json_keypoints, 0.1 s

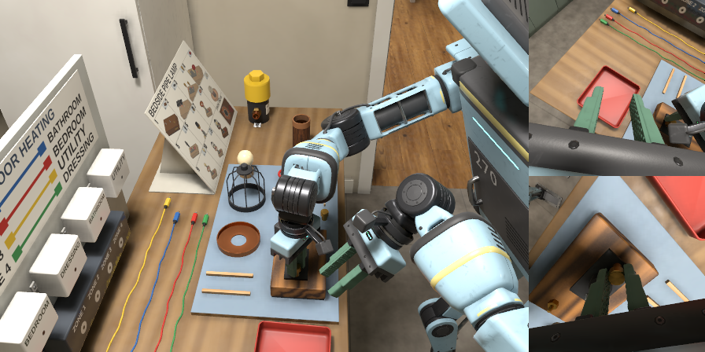R 535 10 84, 0 -1 -100, 75 67 -1, 19. L 507 178 239, 70 6 -71, 8 -100 0, 35. Base. Camera 680 700 927, -10 -76 -64, -99 16 -4
{"right": {"points": [535.3, 10.5, 203.9, 520.4, -3.2, 84.0, 549.7, 23.0, 83.8]}, "left": {"points": [422.4, 170.6, 324.0, 509.3, 150.2, 239.1, 504.6, 205.1, 239.1]}, "base": [0.0, 0.0, 0.000]}

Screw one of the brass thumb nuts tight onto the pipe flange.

{"right": {"points": [534.5, 11.9, 202.9, 519.5, 5.0, 83.2, 545.8, 18.2, 82.7]}, "left": {"points": [421.6, 170.7, 324.4, 508.6, 150.3, 239.7, 504.0, 205.1, 239.6]}, "base": [0.0, 0.1, 0.000]}
